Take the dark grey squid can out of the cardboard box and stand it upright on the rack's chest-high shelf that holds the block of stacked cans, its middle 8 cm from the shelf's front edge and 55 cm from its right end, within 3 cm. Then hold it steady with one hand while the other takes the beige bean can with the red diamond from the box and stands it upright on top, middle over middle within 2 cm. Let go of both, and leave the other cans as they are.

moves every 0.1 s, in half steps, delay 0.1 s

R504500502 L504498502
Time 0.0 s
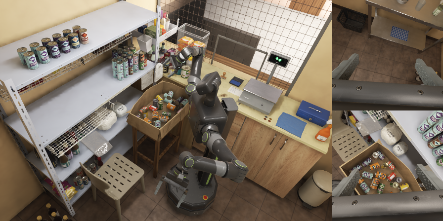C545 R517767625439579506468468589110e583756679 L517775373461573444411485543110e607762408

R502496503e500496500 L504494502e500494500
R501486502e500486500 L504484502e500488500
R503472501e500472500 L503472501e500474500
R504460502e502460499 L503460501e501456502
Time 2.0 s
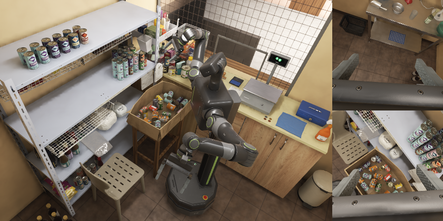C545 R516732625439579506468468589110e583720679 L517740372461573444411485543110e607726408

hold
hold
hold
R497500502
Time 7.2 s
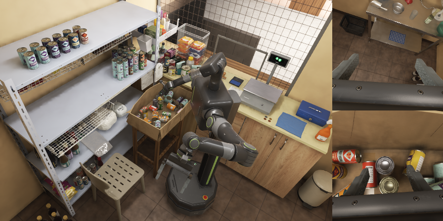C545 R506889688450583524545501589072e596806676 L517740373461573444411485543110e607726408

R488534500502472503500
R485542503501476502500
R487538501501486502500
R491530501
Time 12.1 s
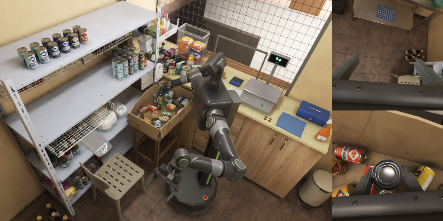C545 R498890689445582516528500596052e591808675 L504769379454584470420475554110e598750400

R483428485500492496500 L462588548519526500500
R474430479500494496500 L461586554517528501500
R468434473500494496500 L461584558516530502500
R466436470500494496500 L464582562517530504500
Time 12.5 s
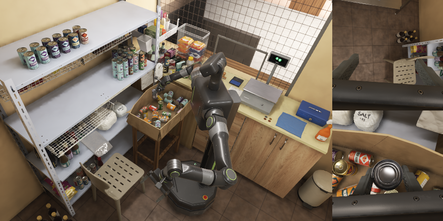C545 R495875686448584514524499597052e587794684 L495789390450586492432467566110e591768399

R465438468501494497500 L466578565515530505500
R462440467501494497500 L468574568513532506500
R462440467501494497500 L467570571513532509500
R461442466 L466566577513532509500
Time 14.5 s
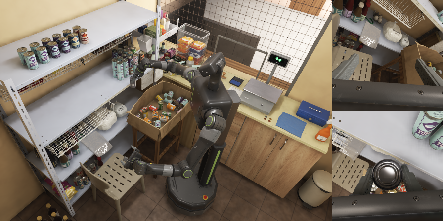C545 R446813648447585504505499600052e537794675 L455840483453543577555446564110e552831451

R435466480500496504500 L478480595502520529500
R433472484500496504500 L480476594502520529500
R429478486 L482470595502520532500
R427486490502498503500 L485464595502520532500
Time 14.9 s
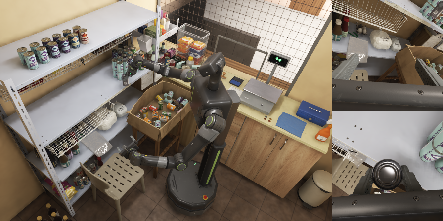C545 R431806644445584502500498600052e521798663 L449836505457532584575460553110e545832465

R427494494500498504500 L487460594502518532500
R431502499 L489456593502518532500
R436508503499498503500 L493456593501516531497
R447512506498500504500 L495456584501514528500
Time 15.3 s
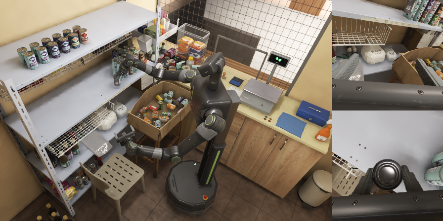C545 R414806642444583501499498600052e508797650 L444828526463521591589480541110e537829479

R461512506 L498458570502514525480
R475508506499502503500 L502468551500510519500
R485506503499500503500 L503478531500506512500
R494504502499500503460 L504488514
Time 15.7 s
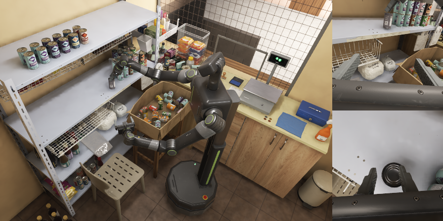C545 R404808643443582499499500600042e502794644 L442820543469515594595498532099e532825488

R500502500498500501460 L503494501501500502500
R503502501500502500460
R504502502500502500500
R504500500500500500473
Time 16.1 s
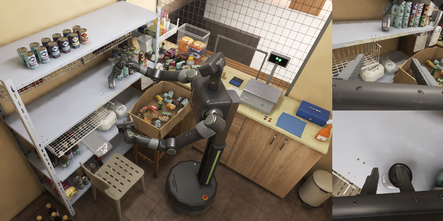C545 R402809643443582499499500600027e502793644 L442818545470514594595500531090e532825489

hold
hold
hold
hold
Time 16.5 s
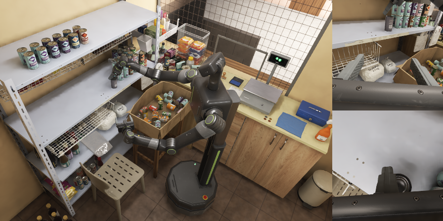C545 R402809644443582499499500600000e502793644 L442818545470514594595500531090e532825489

hold
R505496497500500500540
R505498497500500500540
R503498498500500500540
R503498498500500500540
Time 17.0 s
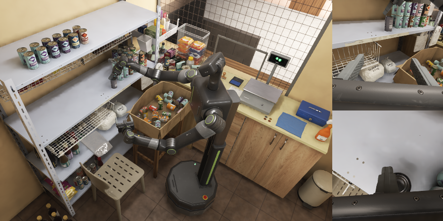C545 R402810643443582499499500600000e502794644 L442818545470514594595500531090e532825489

R503496498500500500540
R503496498500500500540
R503496498501500502540
R505496497501500502536
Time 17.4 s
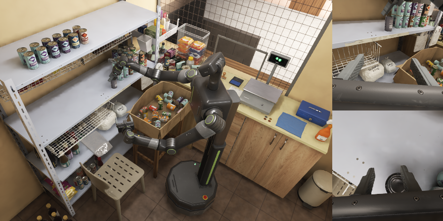C545 R402809643443582499499500600057e502793644 L442818545470514594595500531090e532825489

hold
R503498498
hold
hold
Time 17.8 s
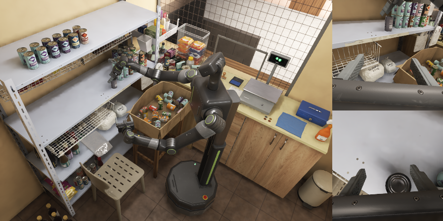C545 R402810643443582499499500600085e502794644 L442818545470514594595500531090e532825489

R507498500500502500500
R514500503499506503500
R519504507502510506500
R525508513503516508500
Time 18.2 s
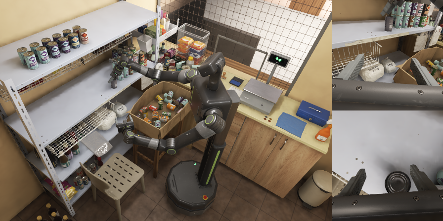C545 R404810644442581501502500600085e503795645 L442818544470514594595500531090e532825489

R526508514500518507500
R525508513500516507500
R520506509502512506500
R515504505500510504500
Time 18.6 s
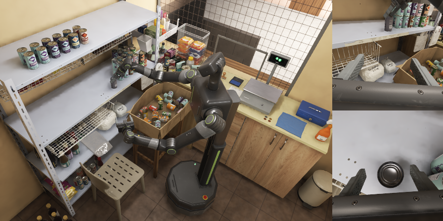C545 R408812647438578509514500599085e509800648 L442818545470514594595500531090e532825489

R511502502499506503500
hold
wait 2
R503496498
hold
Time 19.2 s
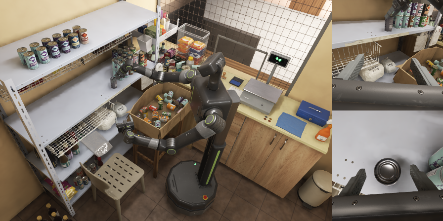C545 R410813648437577511517500598085e511802650 L442818545470514594595500531090e532825489

R506494494
hold
hold
hold
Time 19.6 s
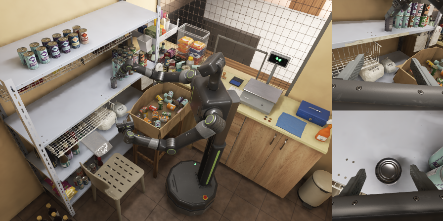C545 R410813648437577511518500598085e511802650 L442818545470514594595500531090e532825489

R498510501
R494524502
R491532501
R489532502
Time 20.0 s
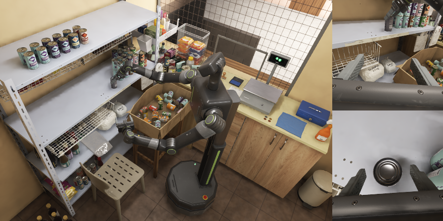C545 R408816648437577511517500598085e511803649 L442818545470514594595500531090e532825489

R492526503
R497518499
R501508497501500502500
hold
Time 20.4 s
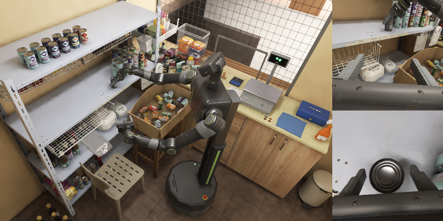C545 R406822649437577511517500598085e511805647 L442818545470514594595500531090e532825489

hold
R503496498500500500460
R503496498500500500460
R502496499500500500460
R503496498500500500460
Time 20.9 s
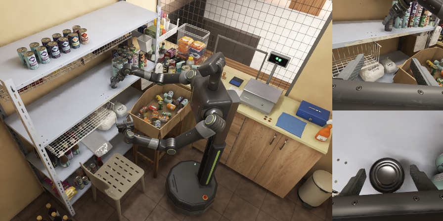C545 R406822649437577511517500598080e511805647 L442818545470514594595500531090e532825489

R503496498500500500460
R503498498500500500460
R503498498500500500490
R503498498500500500490
R503498498500500500490
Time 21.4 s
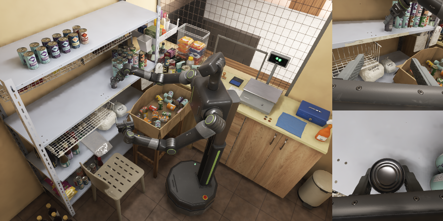C545 R406822649437577511517500598052e510805647 L442818545470514594595500531090e532825489

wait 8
R501486497
R496476493
R483476485
R473488477
R478500481
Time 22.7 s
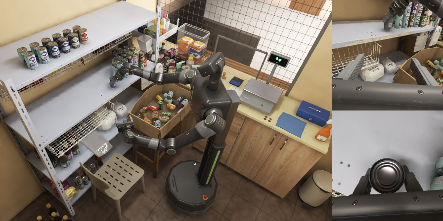C545 R404820648437577511517500598052e508803645 L442818545470514594595500531090e532825489

R490510488
R500512496
R503510498
hold
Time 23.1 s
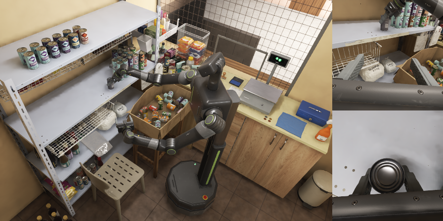C545 R400822645437577511517500598052e505803641 L442818544469514594595500531090e532825489

hold
hold
hold
R504484495
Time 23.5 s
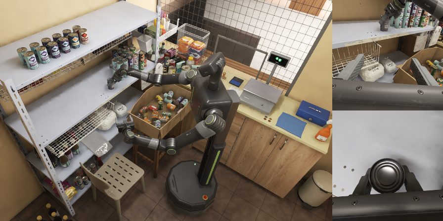C545 R400822645437577511517500598052e505803641 L442818545470514594595500531090e532825489

R507466486500498500500
R517458460501488502500
R529468431501478502500
R538482411500472500500
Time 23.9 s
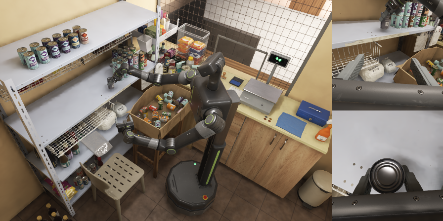C545 R402817639436577507511500599052e505803641 L442818545470514594595500531090e532825489

R540494400500470500500
R540500396500468500500
R540502396499468498500
R541500397500468500500
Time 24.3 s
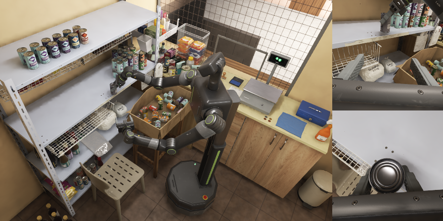C545 R411816618436577493488499599052e508809638 L442818544470514594595500531090e532825489

R543500396500468500500 L503498501
R544498395500468500500 L501502513
R543498396500468500500 L497506528
R544500398499468498500 L493510545
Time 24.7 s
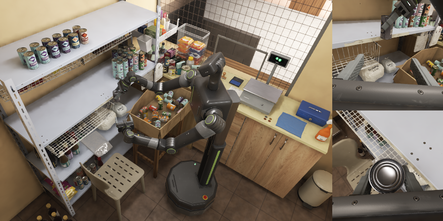C545 R420816596439577478465499594052e510816630 L442819547470514594595500531090e531824490

R543500401499468498500 L488514555
R538500411500472500500 L487514561
R534500423500476500500 L487512561
R527498442498482501500 L486508559
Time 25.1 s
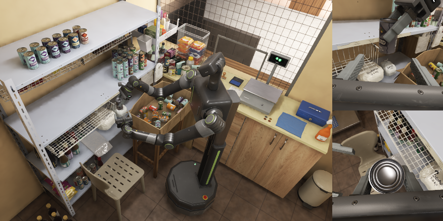C545 R429817576446577465445499584052e510821618 L438822559470514594595500530090e528821497

R518496462498488501500 L488506555
R510498482500494500500 L492504546
L495502537
R503496498 L496502527
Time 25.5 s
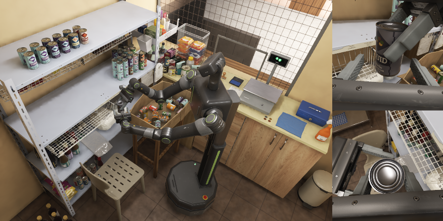C545 R432817569449577461439500579052e511823612 L434824571470514594595500531090e524814504

L497500518
L503498508
hold
hold
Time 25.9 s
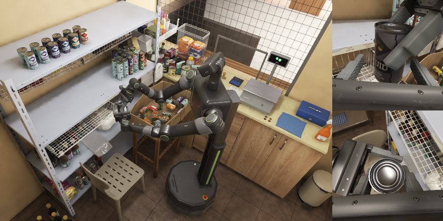C545 R432817569449577461439500579052e511823612 L433825575470514594595500531090e521810506

L508496497500500500460
L506498498500500500460
L506498498500500500460
hold
hold
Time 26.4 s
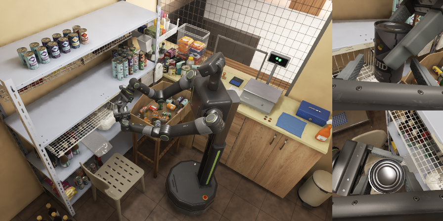C545 R432817569449577461439500579052e511823612 L433825575470514594595500531090e521810506

L507496496500500500460
L507496496500500500460
L504496495500500500460
L504496495500500500490
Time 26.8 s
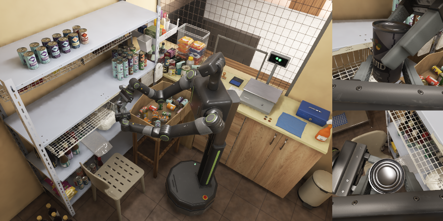C545 R432817569449576461439499579052e511823612 L433825575470514594595500531052e522810506

L504496495500498500490
L504496495500498500490
hold
hold
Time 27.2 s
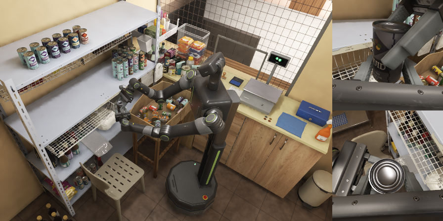C545 R432817569449576461439500579052e511823612 L433825575470514594595500531052e522810506

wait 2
R504498500501500497528
hold
R506498498500500500500
hold
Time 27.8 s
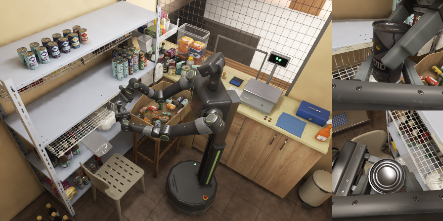C545 R431817569449577461439500579052e511823612 L433825575470514594595499531052e522810506

hold
hold
hold
hold
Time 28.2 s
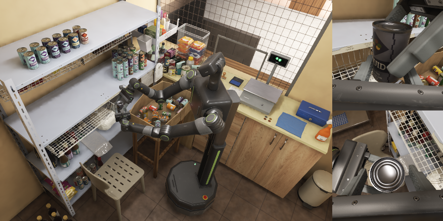C545 R432817569449576460439500579080e511823612 L433825575469514594595500531052e522810506

R510496505499500503500
R523492514495500508500
R538488526491500513500
R552486536486500516500
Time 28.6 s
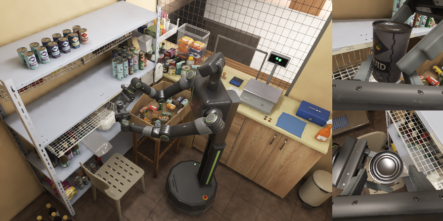C545 R436816572445572458439499579080e515826618 L433825575469514594595500531052e522810506

R563496545488502515500
R568516554495504508500
R564536559502504499500
R558552560502504496500
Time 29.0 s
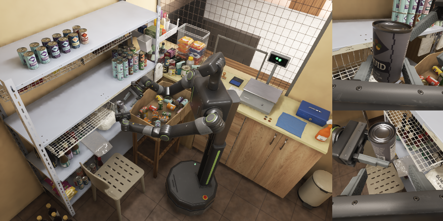C545 R448818583440566456441499580080e526829633 L433825575469514594595500531052e522810506

R551564560504506495500
R545572559504506495500
R541574557504506495500
R540576555503506493500
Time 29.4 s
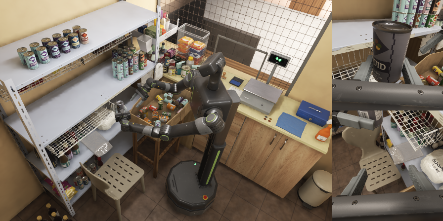C545 R458833597440570460444499583080e544830648 L433825575469514594595500531052e521810506

R537578554503506493500
R535580554504508495500
R532582550502508496500
R531584549502508496500
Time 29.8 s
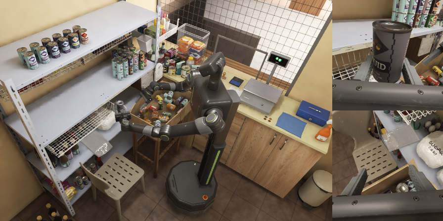C545 R465851609441573465449500586080e561830656 L433825575469514594595500531052e521810506

R526586545504508495500
R522590541502510496500
R513592535502510496500
R506596527502510496500
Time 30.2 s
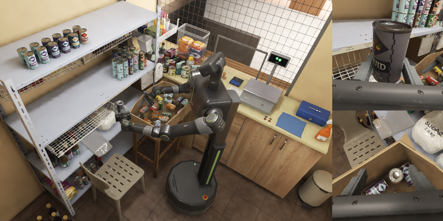C545 R470871620442576470454500589080e572831656 L433825575469514594595500531052e521810506

R496590517502510499491
R490580507500510500500
R486560500500508500487
R489540498502506499500
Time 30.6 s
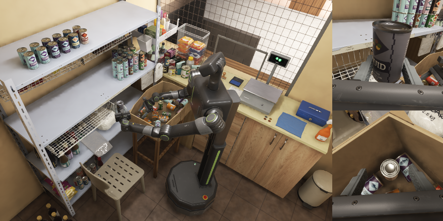C545 R468891623441576474461501592080e573837647 L433825575469514594595500531052e521810506

R496522498
R499506498
hold
hold
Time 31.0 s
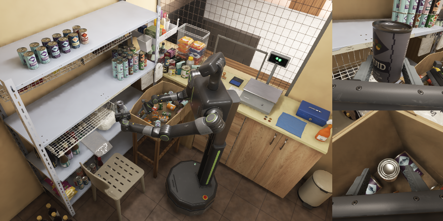C545 R466895623441577476463500593067e571839643 L433825575469514594595500531052e521810506

hold
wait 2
R496516498
R490536495
R483550492
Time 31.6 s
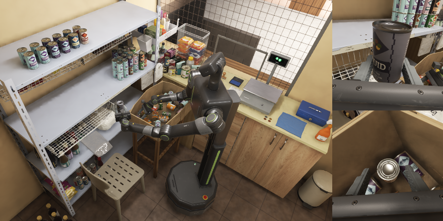C545 R465898623441577476463500593067e570840642 L433825575469514594595500531052e521810506

R480550491
R486542493
R492528495
R498512497
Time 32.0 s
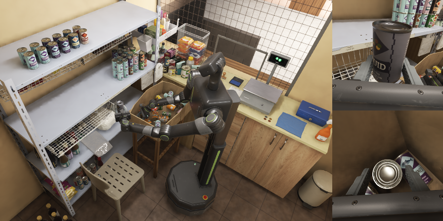C545 R461909621441577476463500593067e564842636 L433825575469514594595500531052e521810506

hold
hold
R503498498501500502460
R503498498501500502460
R502498499500500500460
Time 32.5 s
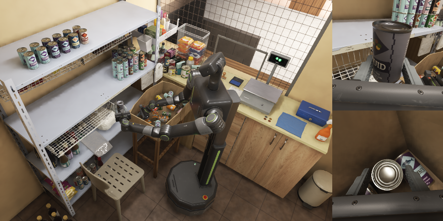C545 R461910621440577476463500593067e563842635 L433825575469514594595500531052e521810506

hold
R502496499500500500460
R503496498500500500490
R503496498500500500490
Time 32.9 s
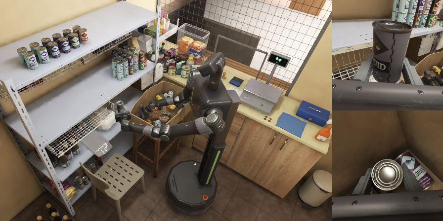C545 R461910621441577476463500593053e563842635 L433825575469514594595500531052e521810506

R502496499500500500490
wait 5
R503496498
R503494498
R503478498
R504456500
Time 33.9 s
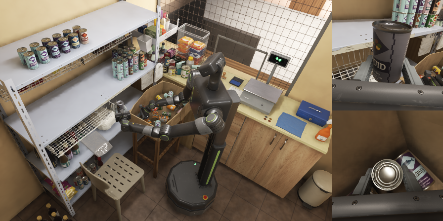C545 R461909621441577476463500593052e563842635 L433825575469514594595500531052e521810506

R507436500
R512418500
R518408503
R524402504502498499500
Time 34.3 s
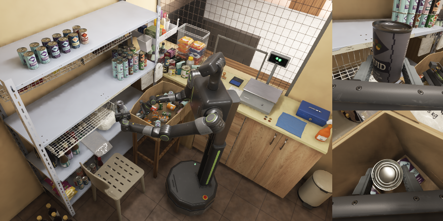C545 R463894621441577476463500593052e567840641 L433825575469514594595500531052e521810506

R523398502502494496500
R518396498504492495500
R511394491504492495500
R504392483502492496500
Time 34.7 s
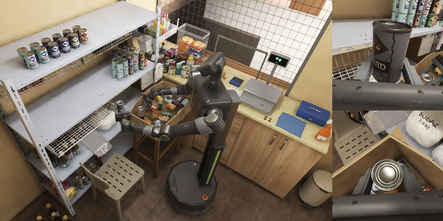C545 R467872622444579476459499591052e569834652 L433825575469514594595500531052e521810506

R496394476502492499500
R490396470500492500500
R484396465500494500500
R481398463499494503500
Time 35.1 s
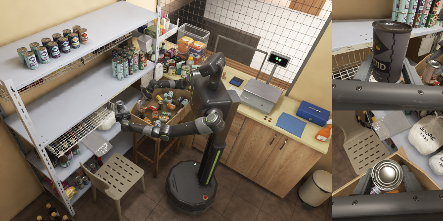C545 R465849617447580474454498589052e561826661 L433825575469514594595500531052e521810506

R478400459499494503500
R477400457499494503500
R476400456499494506500
R475402454499494506500
